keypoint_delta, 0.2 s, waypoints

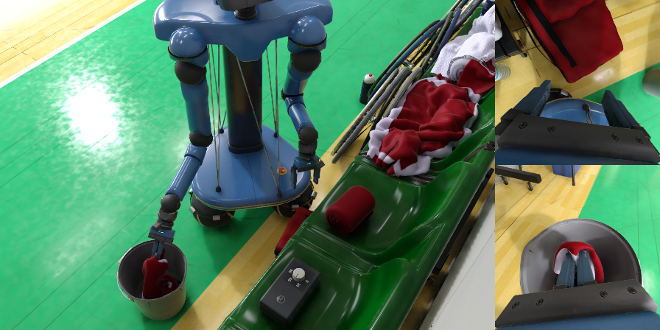R -401 1676 996, -28 62 -73, -96 -18 21, 8. L 209 1578 1290, -2 95 -32, -93 -14 -35, 94. Camera 1997, -2 75 66, 100 2 0

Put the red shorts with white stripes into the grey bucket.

R500519500496499501504500499 L500519500
